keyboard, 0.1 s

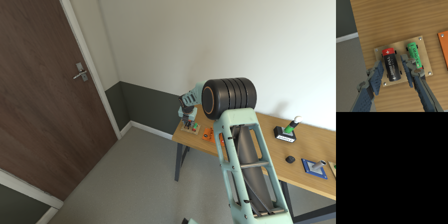R 137 651 612, 15 93 33, 91 -1 -41, 41. Base. Camera 699, 0 67 74, 100 0 0

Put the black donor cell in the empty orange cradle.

> f1
